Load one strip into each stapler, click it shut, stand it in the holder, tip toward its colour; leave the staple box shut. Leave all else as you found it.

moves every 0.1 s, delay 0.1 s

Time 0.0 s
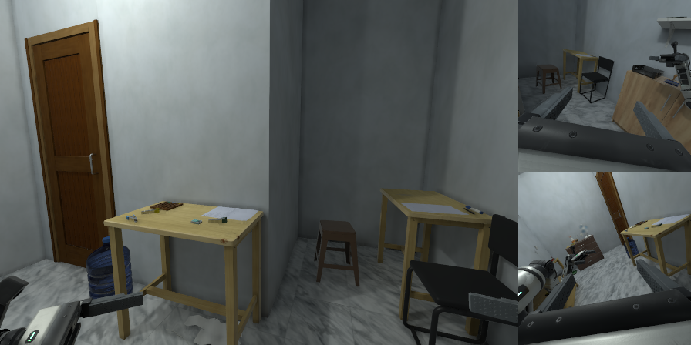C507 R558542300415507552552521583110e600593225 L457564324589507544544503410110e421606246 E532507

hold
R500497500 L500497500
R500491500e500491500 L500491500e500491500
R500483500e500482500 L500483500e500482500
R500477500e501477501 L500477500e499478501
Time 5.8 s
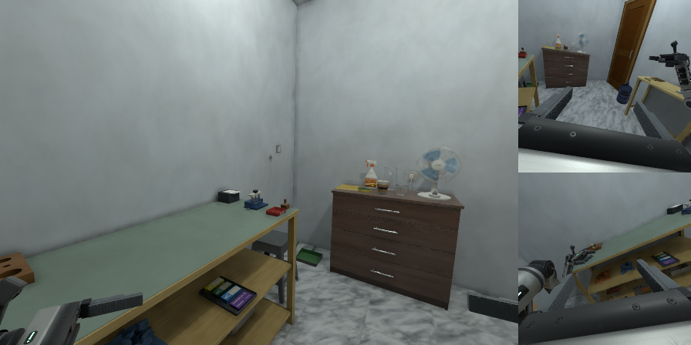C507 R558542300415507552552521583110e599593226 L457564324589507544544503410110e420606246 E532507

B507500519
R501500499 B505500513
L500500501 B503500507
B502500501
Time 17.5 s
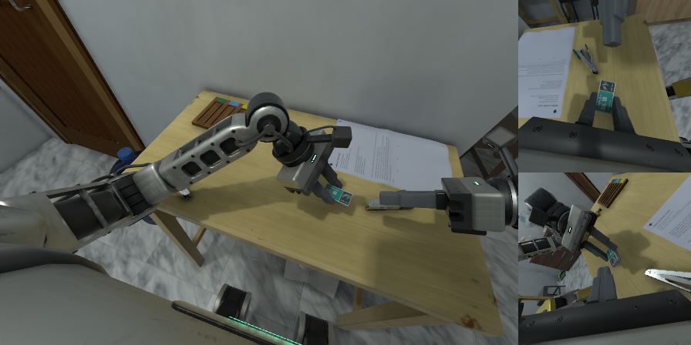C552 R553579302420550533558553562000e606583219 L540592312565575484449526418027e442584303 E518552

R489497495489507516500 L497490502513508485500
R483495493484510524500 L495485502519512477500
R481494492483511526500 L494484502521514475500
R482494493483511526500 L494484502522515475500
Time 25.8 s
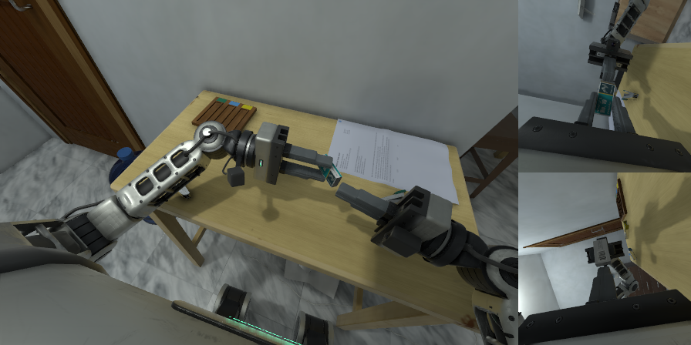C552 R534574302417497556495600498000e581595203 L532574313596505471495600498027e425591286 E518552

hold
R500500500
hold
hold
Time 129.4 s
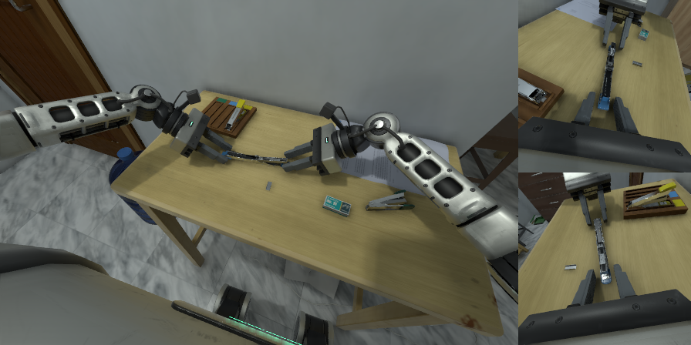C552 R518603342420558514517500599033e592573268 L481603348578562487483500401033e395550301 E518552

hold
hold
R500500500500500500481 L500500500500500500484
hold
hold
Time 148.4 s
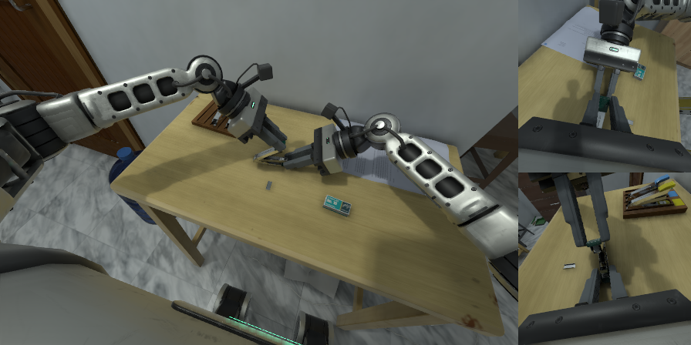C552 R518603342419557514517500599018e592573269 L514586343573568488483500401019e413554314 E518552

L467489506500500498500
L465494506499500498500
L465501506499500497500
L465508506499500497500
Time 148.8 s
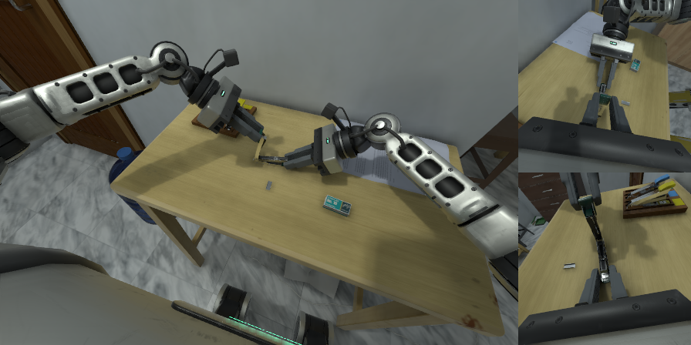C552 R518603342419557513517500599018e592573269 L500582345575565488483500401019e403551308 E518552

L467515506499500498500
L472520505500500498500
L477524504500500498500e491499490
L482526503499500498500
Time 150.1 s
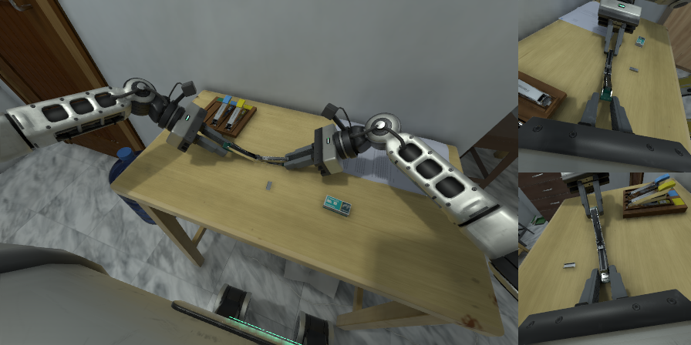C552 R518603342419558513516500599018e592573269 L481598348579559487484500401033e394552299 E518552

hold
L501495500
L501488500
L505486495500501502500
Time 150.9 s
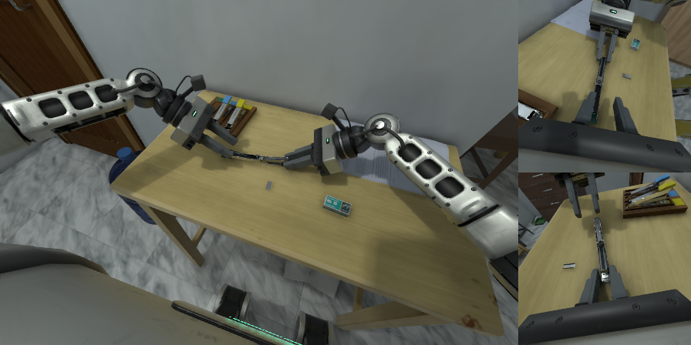C552 R518603342419558513516500599018e592573269 L488593342575565486481501402033e395550300 E518552

L543509460504506515500
L533507469503504511500
L515502487501501505500
L502500498
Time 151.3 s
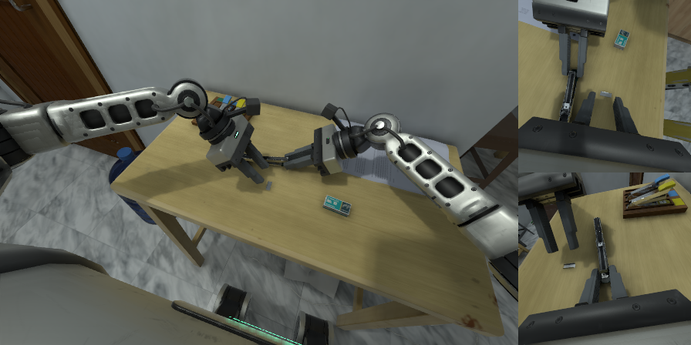C552 R518603342419558513516500599018e592573269 L505597327559579484473501404033e405553309 E518552

hold
hold
R500500500500500500512 L505510498500501500500
L509518497
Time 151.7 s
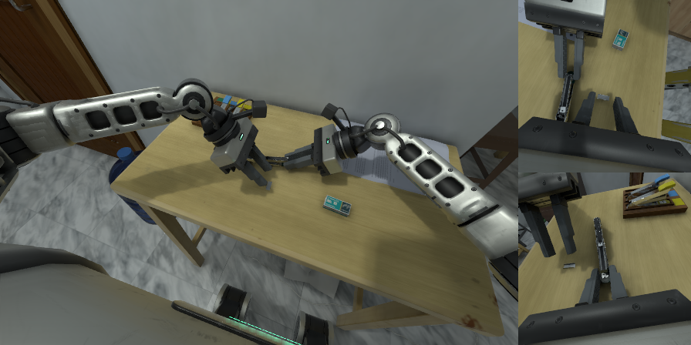C552 R518603342419558514517500599018e592573269 L505597326558580484473500404033e406553310 E518552

L507517497500501500500
L502512499
L501506500
hold
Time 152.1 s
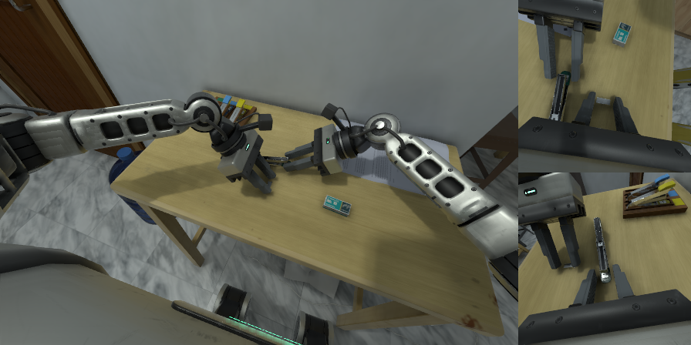C552 R518603342419558513516500599030e592573269 L508603325558580483472500404033e408556310 E518552

L500502500500500500490
hold
hold
hold
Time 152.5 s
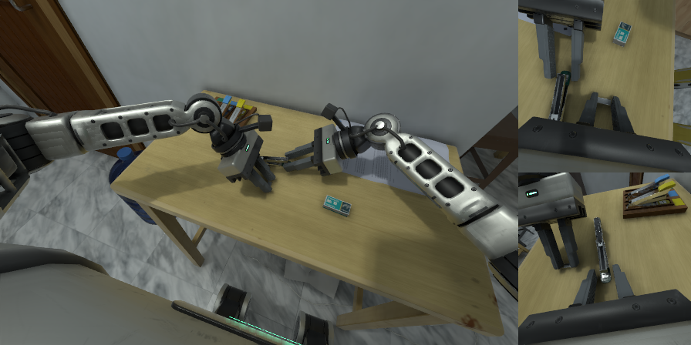C552 R518603342419558514517500599030e592573269 L508603325558580483472500404024e408556310 E518552

R505492499 L500496500
R509483498501499500500e507496498 L500489500498499500500
R507478497506495497500e506494500 L500484502493497500500
R503477496512489494500e505491504 L499485503487494501500
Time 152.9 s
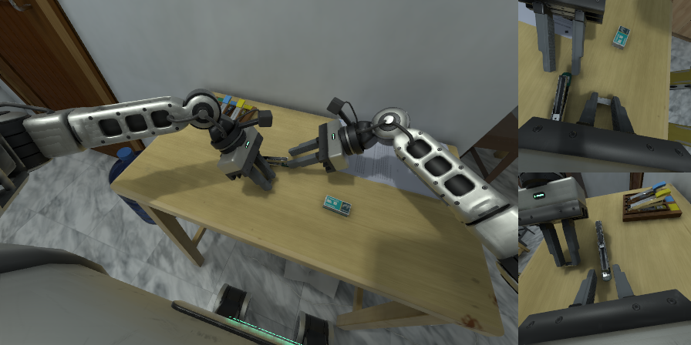C552 R520598341420558513515498599030e594572268 L508600325558579482473498404024e408556310 E518552

R498477495519484492500e505488507 L498486505479489502500
R495477493523480490500 L497485507472486502500
R493478492525477488500 L497484508469485502500
R493479494526477488500 L497485507469484502500
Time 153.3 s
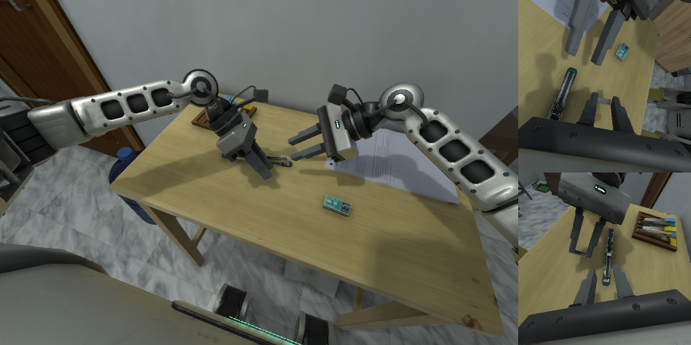C552 R519588339425565512487468594030e596567270 L507594328561571465490463407024e410555312 E518552

R492481494526477489500 L498484508469484502500
R492483493526477489500 L497484508469484502500
R493485494526477488500 L498484509469484502500
R493486494526478488500 L498484510468484502500
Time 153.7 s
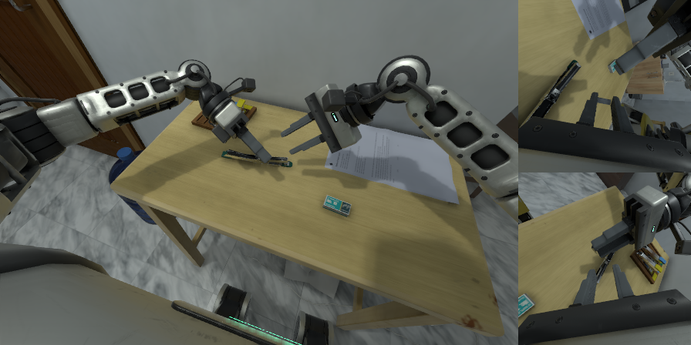C552 R516580336433573514450441563030e597561274 L506586331570553451512425435024e411556312 E518552

R492487494526478489500 L498484511468484502500
R493489495526477489500 L498484511469484502500
R493491495526477488500 L498484511469484502500
R493492495526478488500 L498484512469484502500
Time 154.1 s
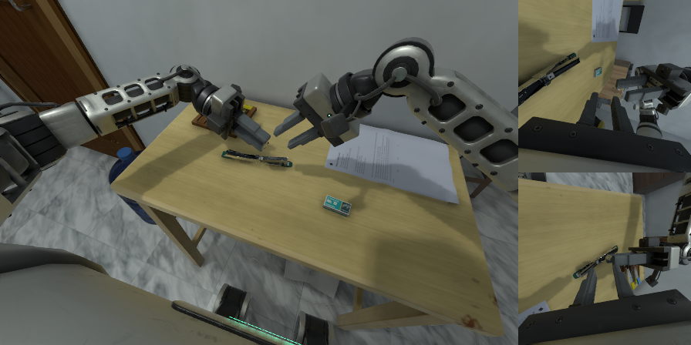C552 R513574333440577522425436515030e597556276 L505579336581530450525405483024e411557312 E518552

R493494495526478488500 L497484513469484502500e491498495
R492495496525478489500 L497485512471485501500e490497494
R491497499520482491500 L499491507482491501500
R491500504514487493488 L500497502494497500500
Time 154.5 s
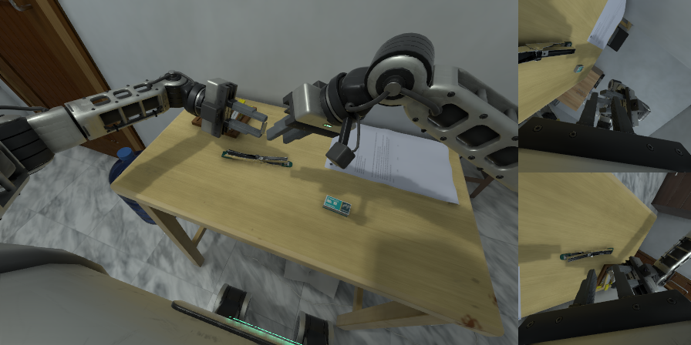C552 R509572331444576533418454467030e598553277 L504573341591512460526409531024e407557309 E518552

R491502509508493497500
R491502512
R494501508500500500500
hold
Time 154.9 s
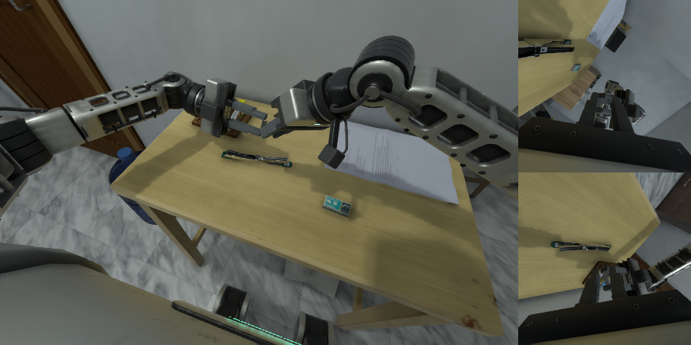C552 R506573335444575536419461455018e595553279 L504572341591511461525409533024e407557309 E518552

hold
hold
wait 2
R498502504
R496504507499500500500
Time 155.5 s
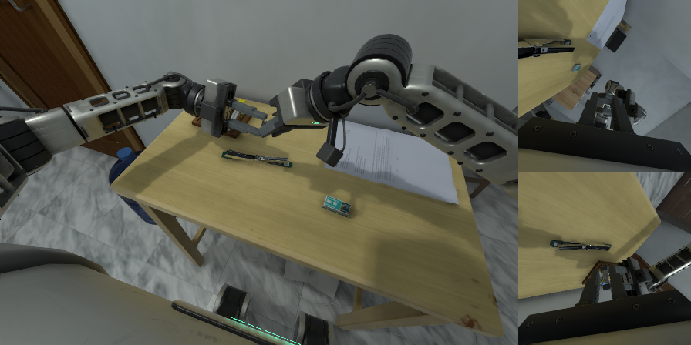C552 R505573336444575536419462455018e595552280 L504573341591511461525409533024e407557309 E518552

R496503506
R498501504
hold
hold
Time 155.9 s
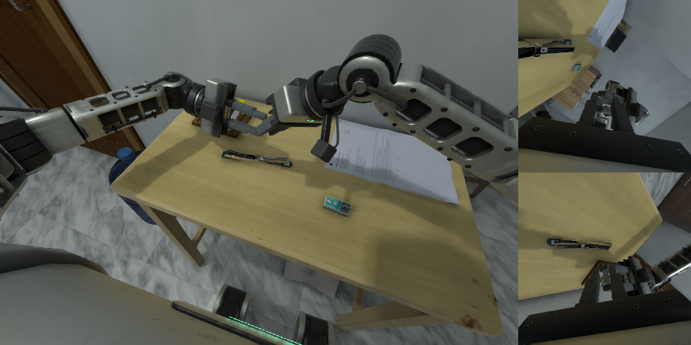C552 R504574338444575535419461455018e593552281 L504573341591511461525409533024e407557309 E518552

R500500500500500500491
hold
hold
R500500500500500500497
hold
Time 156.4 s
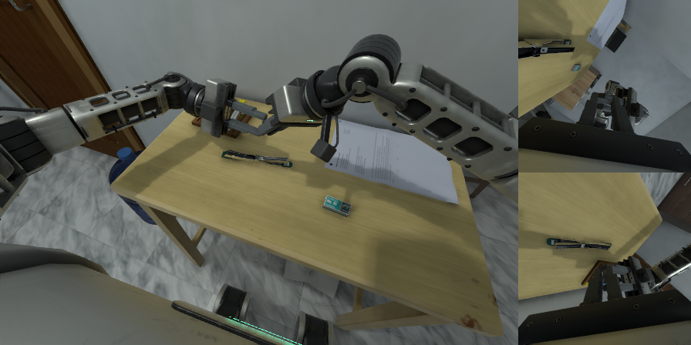C552 R504574338444575535419461455009e593552281 L504573341591511461525409533024e407557309 E518552

hold
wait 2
L500500500500500500509
hold
hold
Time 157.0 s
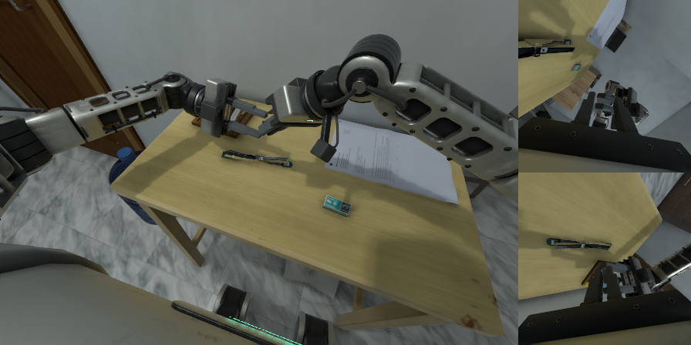C552 R504574338444575535419461455008e593552281 L504573341591511461525409533033e407557309 E518552

hold
L498501504
L494502510
R501502501496507502500 L491504512504501500500
R503506503489518506500 L490506510510503499500
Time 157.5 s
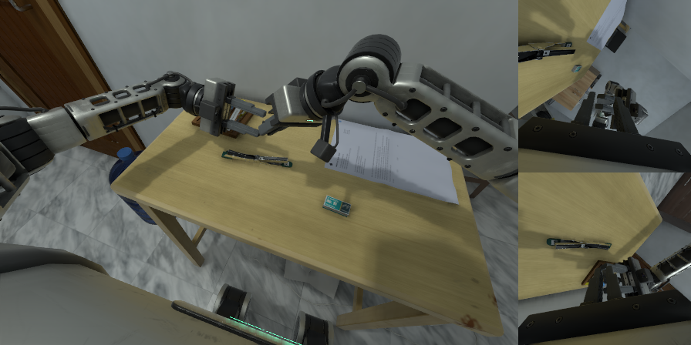C552 R504574338444575535419461455008e593552281 L502573343591511461525409533033e408557309 E518552

R503510503485525508500 L489508506517506498500
R504511504484528509500 L487511503525508498500
R504511504483528509500e494513498 L487513501530509497500
R504511503483528509500e493513498 L487515500532510497500
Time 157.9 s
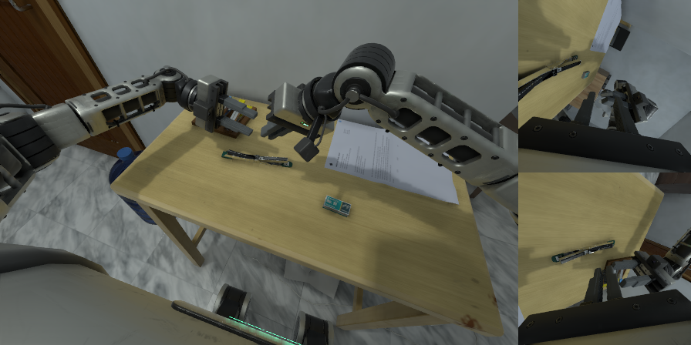C552 R505577339448577538416447493008e591555280 L497577346588519457525403507033e409557310 E518552

R504511503483528509500e493511499 L487515500532511497500
R504510503483528509500e493510499 L486514500532511497500
R504511503483528509500 L487514501532510497500
R504511503484527509500 L487514501533510496500
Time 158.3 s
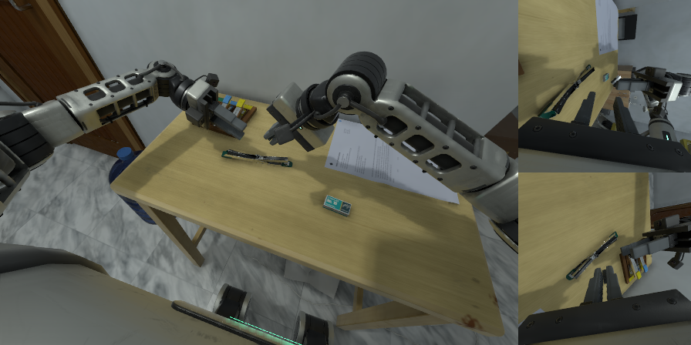C552 R507582341454580538431441542008e588560280 L491583346583537457517411457033e407555310 E518552

R504511503484527509500 L487514502533511496500
R504511503483528509500 L488514502532511497500
R503511502483528509500 L488514502532510497500
R503511502484527508500 L487513503532510497500
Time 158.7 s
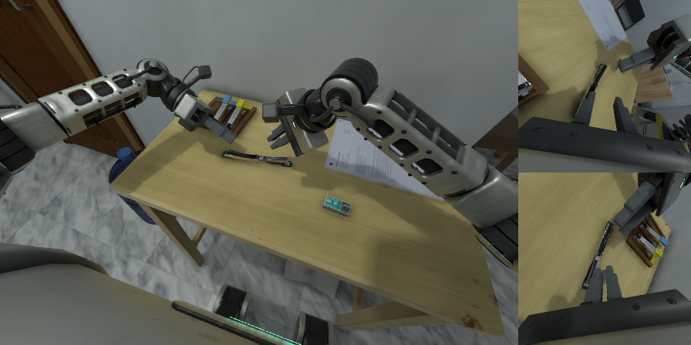C552 R509587342458584535465449579008e585564279 L486589347579552467503443418033e402555306 E518552

R503511502486523507500 L487512503532510497500
R502512501490517506500 L488512503533511496500
R501512501494510503500 L491509502525508497500
R500514500498504501500e496509495 L496504501512504499500
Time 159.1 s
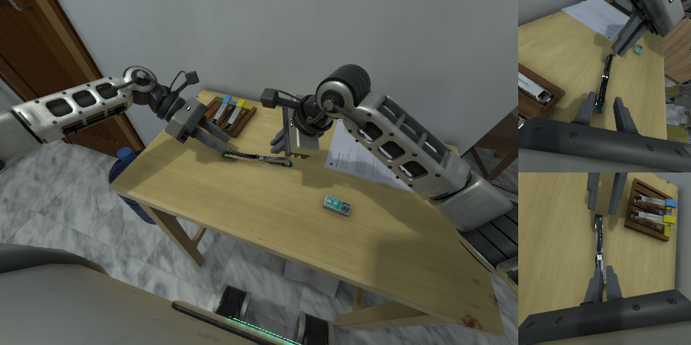C552 R510592343460586532501466594008e582568279 L480595348577561483487490401033e396553299 E518552

R500511500
R500505500500500500500
hold
hold
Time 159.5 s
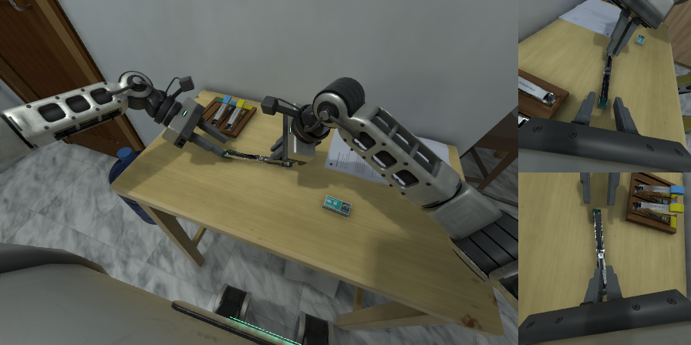C552 R510596343461587531505468595008e581570277 L479596349577562487483501401033e394553298 E518552

R500503500 L502503499
R500506500 L504507499
R501506500 L505509499
R501504499 L504508499
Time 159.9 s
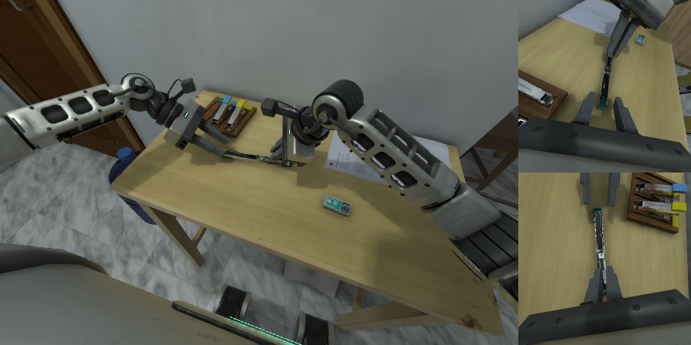C552 R510598343461587531504468595008e581571277 L480597348577562487483500401033e395554298 E518552

R500503499499500500500 L503507499
R500502499496501501500 L502507500
R500501499491503502500 L501508500
R500501500487505502500 L500508500
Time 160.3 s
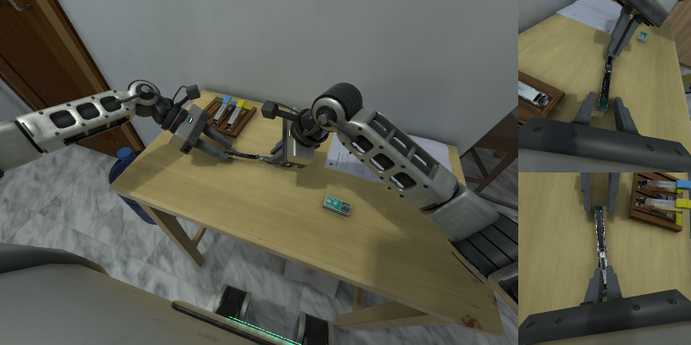C552 R510599343460587529505470595008e580571277 L482601348578562487483500401033e396556299 E518552

R500501500485505503500
R500501500486505505500
R501501501489504506500 L500500500
R501501501492503507500
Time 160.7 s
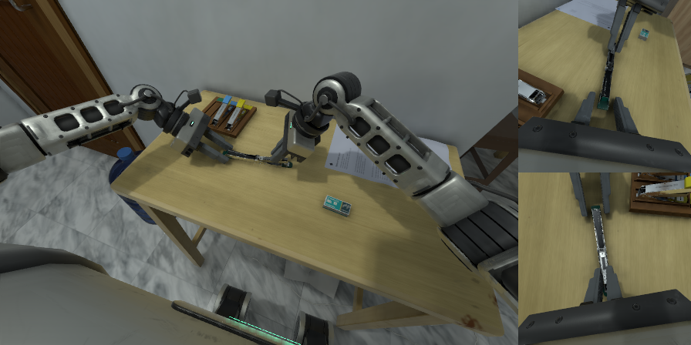C552 R510599343457589514513491599008e577569280 L482603348577562487483500401033e396556298 E518552

R501501500497502509500
R501501500500501510500
R501501500501500506500
R501501500501500502508
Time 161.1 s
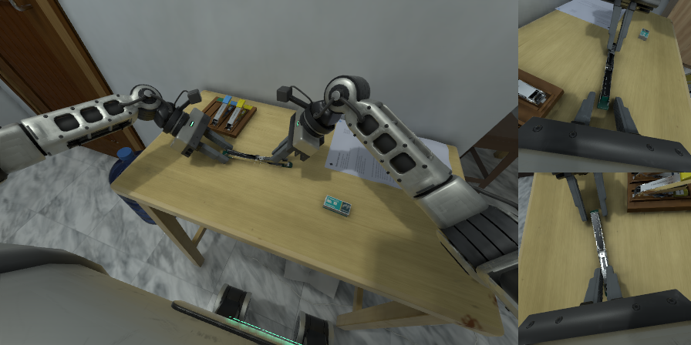C552 R511599343446584509517500599008e577571278 L482603348577562487483500401033e396556298 E518552

hold
R500501500
hold
hold
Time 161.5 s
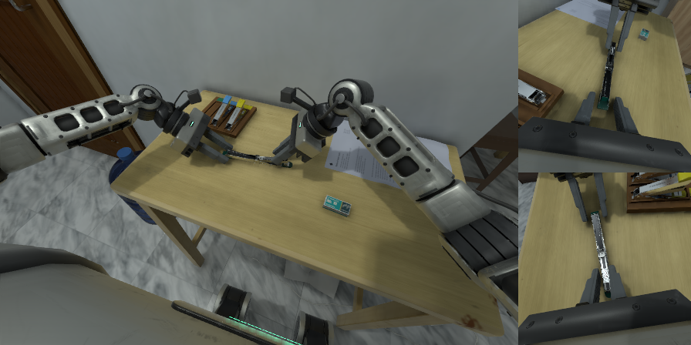C552 R511600343445583510517500599016e578571278 L482603348577562487483500401033e396556298 E518552

hold
R504497499500500503517
R509495498501500508500
R514499498503500518500
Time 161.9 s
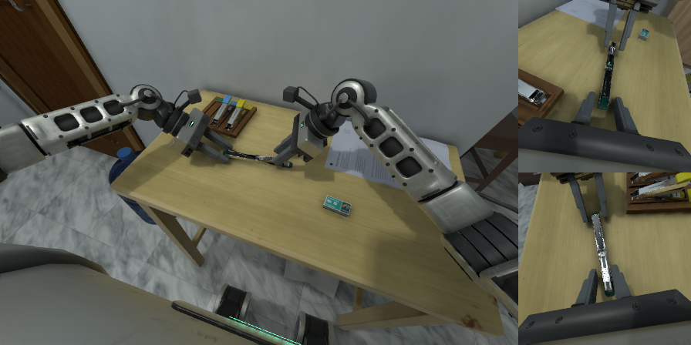C552 R512599342442581510517500599033e579572277 L482603348577562487483500401033e396556298 E518552

R516505498505500527500e511527469
R513510498504501522500
R507512499502501511500
R502508500501500504500
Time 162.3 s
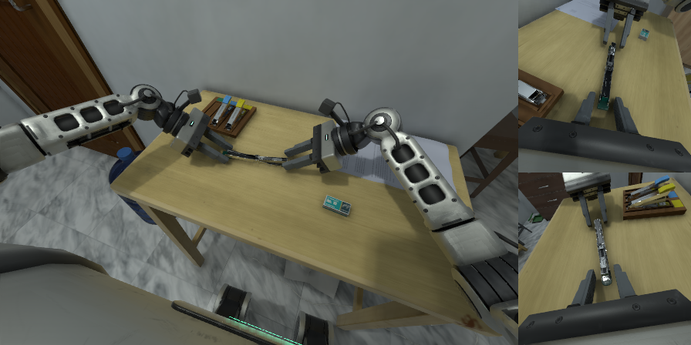C552 R518601342421559514517500598033e583580267 L482603348577562487483500401033e396556298 E518552

hold
hold
hold
R499500500500500500481 L500500500499500499484
hold
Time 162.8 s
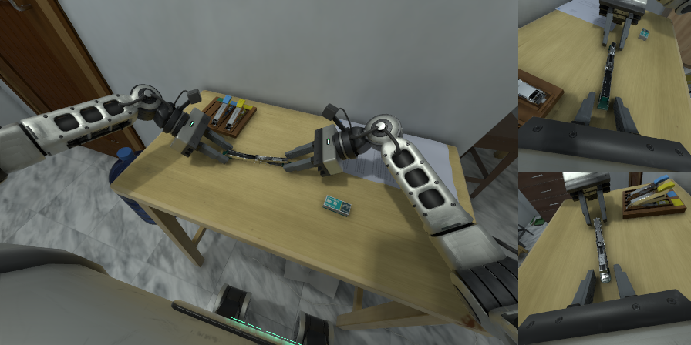C552 R518603342419557514517500598033e583582265 L482603348577562487483500401033e396556298 E518552

R500500500 L500500500500500500500
L500500500500500500497
R500500500500500500494
hold
L500500500500500500496
L500500500500500500508
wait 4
L500494500500500501509e498493502
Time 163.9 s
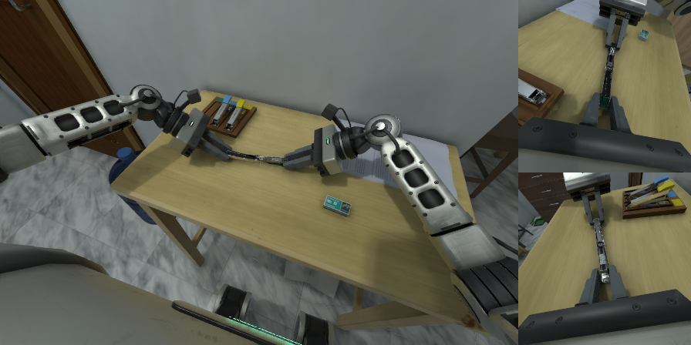C552 R518603342419557514517500598018e583582265 L482603348578561486483500401018e396557298 E518552

L501487500
L505479499501500502500
L509475498501501503500
L515473498500501503500
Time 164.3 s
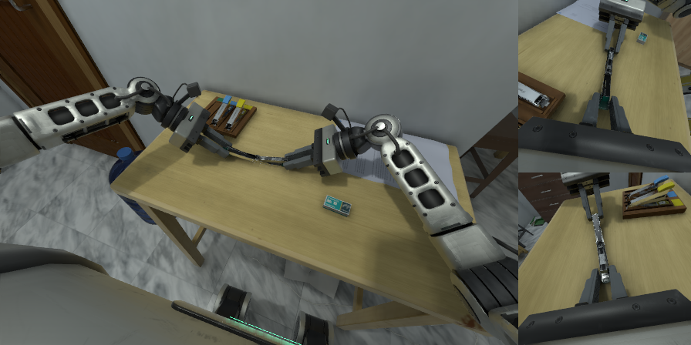C552 R518603342419557514517500598018e583582265 L482597348577563487483500401019e395553299 E518552

L520474497500500503500
L526478495500500503500
L530483494500500503500
L532490494501500503500
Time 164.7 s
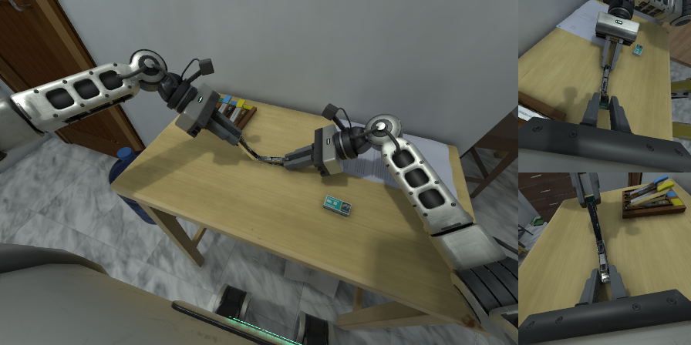C552 R518603342420558515518500598018e583582265 L490586347573567487483500401019e398551304 E518552

L534496493501500503500
L535503493500500503500
L534509494500500504500
L531514495500500504500
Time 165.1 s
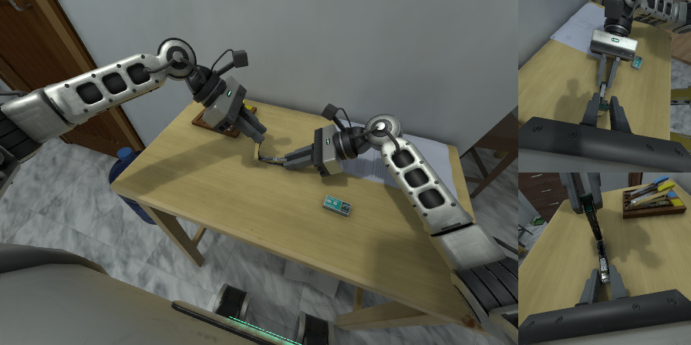C552 R518603342419557515517499598018e583582265 L505583344570571488483500401019e407553311 E518552

L527518495500500503500
L521519496500500502500
L515518497500500502500
L508511498
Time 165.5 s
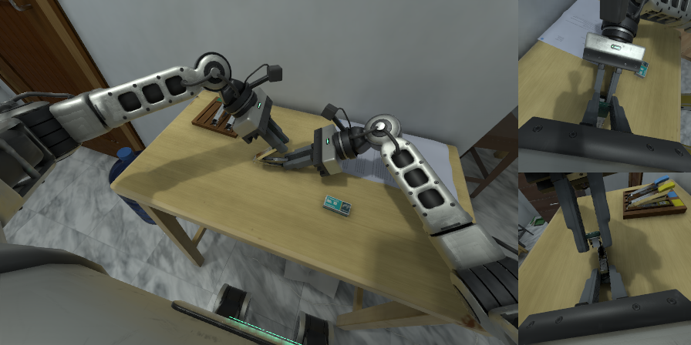C552 R518603342419557514517499599018e583582265 L517589342566574488483500401019e417556316 E518552

hold
L499501500500500500500
hold
R501500500500500500513
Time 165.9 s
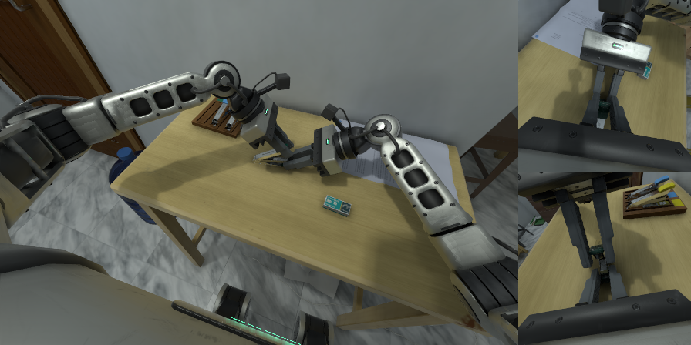C552 R518603342419557514517499599018e583582265 L520592341565575488483500401019e419557316 E518552

hold
hold
hold
R502499500 L501501500
R511493498 L504506500501500503500
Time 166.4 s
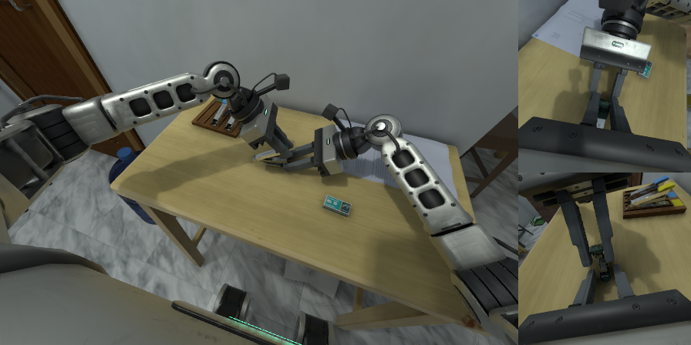C552 R518603341419557514517499599031e583582265 L519592341565575488483499401019e419557316 E518552

R522487496 L508511499501500506500
R528485495 L509513499501500506500
R526485495499500500500 L507514499501500505500
R515491497 L505513499501500503500
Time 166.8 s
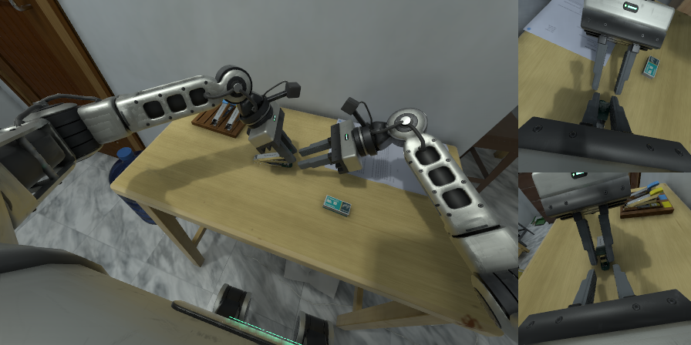C552 R528597340419557515517500598031e588580263 L522597341559580489483500401019e423558318 E518552

R505497499 L504511499500500502500
L502507499500500501500
L501502499500500501510
L500501499500500500509
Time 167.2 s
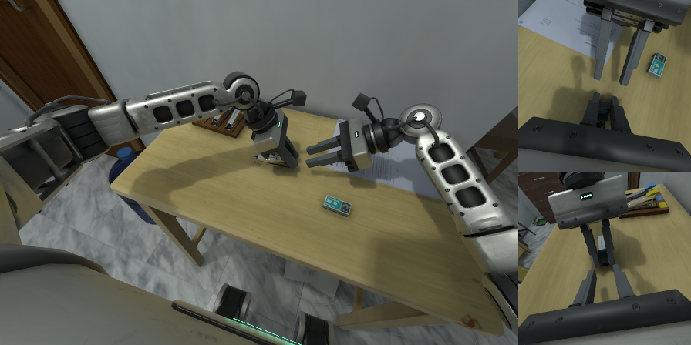C552 R530595339419557514517500598031e591579263 L524601341557582490483500401019e426559318 E518552

hold
hold
L499499501
L496496501
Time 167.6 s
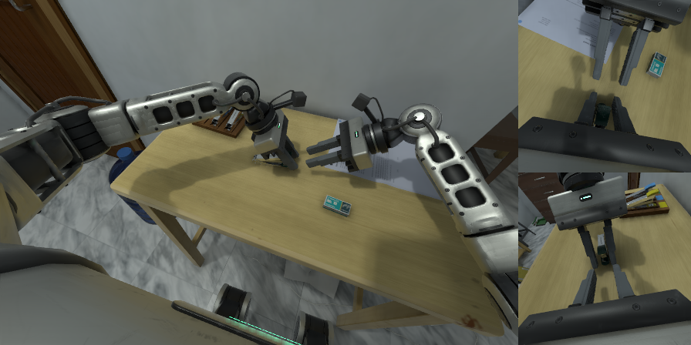C552 R530596339419557514517500598031e591579263 L524601341557582490483500401028e426559318 E518552

L492493502
L490491502
L491492502
L494495501
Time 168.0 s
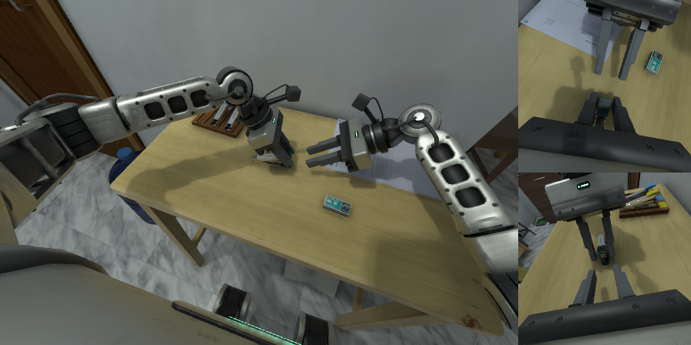C552 R530596339419557514517500598031e591579263 L520598341557582490483500401028e423557318 E518552

hold
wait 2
L500500500500500500488
hold
hold
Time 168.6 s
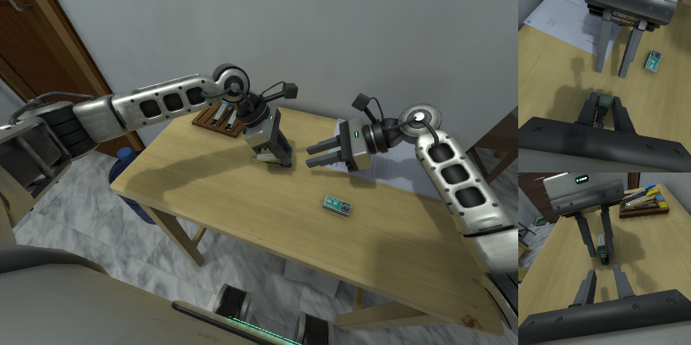C552 R530596339419557514517500598031e591579263 L519597341557582490483500401028e422557318 E518552

L500500500500500500496
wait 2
R509484499499500495529 L500490500
R518467498499500491500 L499480502500499500500
R522461498499499489500 L493477510500494500500
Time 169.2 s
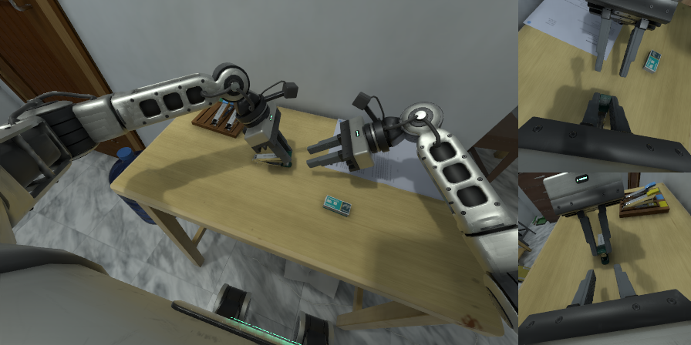C552 R532593339421560514517500598049e592577263 L519596341557581490483500401018e422556318 E518552

R521465498498499489500e510477513 L485481519500488500500
R512478499 L475486531500481500500
R503493499499500498500 L467490540500475500500
L463491545500471500500
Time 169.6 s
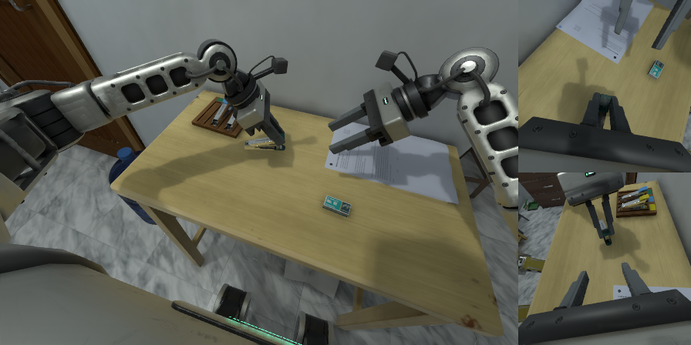C552 R540579338430570512517499599060e597569268 L513587350558582500501500400018e417552317 E518552

R500500500 L461492547500470501500
L460492547500471501500
L460492546501471500500
L459492546501470500500
